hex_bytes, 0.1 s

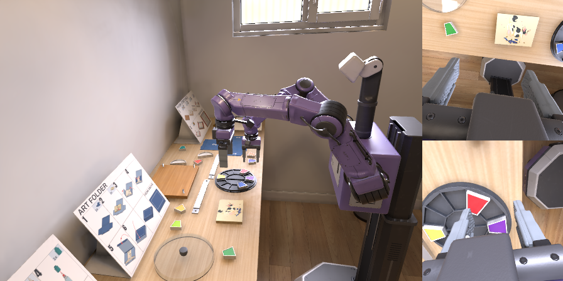R 170 727 1360, -1 100 -1, 99 1 -14, 60. L 29 497 955, 0 100 0, 23 0 97, 94. Base. Camera 816, -2 41 91, 100 6 0

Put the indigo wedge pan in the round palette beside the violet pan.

94081E8218137FF7CF5DF800800800800800800000800800800
